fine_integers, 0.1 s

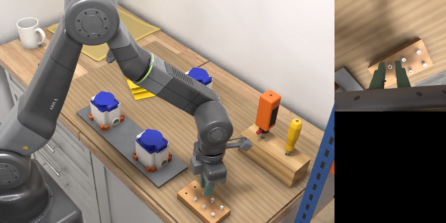R 436 -308 65, 0 0 -100, -42 -91 0, 19. Base. Camera -133 -793 991, 49 56 -67, 75 -66 1
43577,-30774,6453,-30683,6670,39,1865,0,0,0

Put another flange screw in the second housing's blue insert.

43587,-30664,5813,-30682,6670,43,1865,2,-23,0
